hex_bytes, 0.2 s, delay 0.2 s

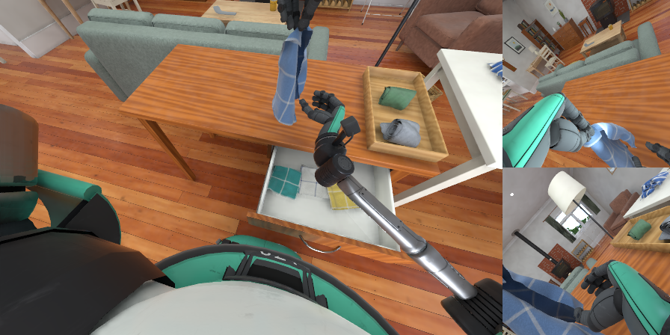R 154 318 388, -52 5 86, 86 -1 52, 33, tips 15 23 124, 21 71 126, 4 71 126, -12 71 121, -27 73 110. L 99 150 411, -2 100 7, 33 7 -94, 0, tips 9 -42 123, 18 -43 123, 4 -52 127, -13 -47 122, -28 -49 109. Base. Head 15 54. Camera 1277, -3 87 49, 100 3 0

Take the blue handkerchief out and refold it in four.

7FA803891800800800A7B800800800800800800800800800800800800800800800800800800800800800FFF800800800800800800800800800800800800800800800800800800800800
